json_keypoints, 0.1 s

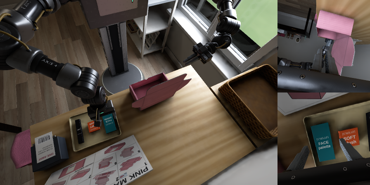R 591 -270 71, 22 -2 -98, -7 -100 1, 80. L 495 255 165, 0 -92 -38, 100 1 -1, 10. Base. Camera 796 -209 720, -38 22 -90, 42 91 4
{"right": {"points": [564.7, -267.2, 187.9, 594.2, -220.2, 70.4, 587.0, -319.8, 71.2]}, "left": {"points": [494.5, 366.4, 210.8, 509.4, 255.5, 164.9, 479.6, 255.3, 165.3]}, "base": [0.0, 0.0, 0.000]}

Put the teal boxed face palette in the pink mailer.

{"right": {"points": [563.9, -266.6, 181.6, 594.3, -219.5, 64.4, 586.5, -319.1, 64.9]}, "left": {"points": [494.6, 366.7, 210.5, 509.6, 255.8, 164.5, 479.7, 255.7, 165.0]}}
